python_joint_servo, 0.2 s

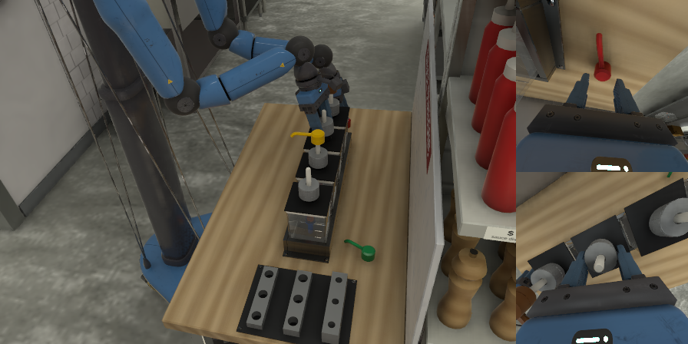R joints -31 9 96 -12 -94 -135, 489 -20 194, 27 -7 -96, -27 -96 0, 53. L joints 6 3 78 1 -61 -1, 518 258 56, 35 3 -94, -8 100 0, 46. Torso joints 826. Base. Camera 656 -1042 920, -26 71 -65, 96 26 -10
right.servo_j([-0.544, 0.162, 1.678, -0.201, -1.643, -2.358])
right.gripper.move(0.053)
left.servo_j([0.101, 0.054, 1.360, 0.011, -1.062, -0.021])
left.gripper.move(0.046)
torso.move(0.826)
base.move(0.000, 0.000, 0.000)

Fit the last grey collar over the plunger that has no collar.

right.servo_j([-0.543, 0.162, 1.669, -0.197, -1.642, -2.360])
right.gripper.move(0.058)
left.servo_j([0.101, 0.050, 1.371, 0.010, -1.067, -0.020])
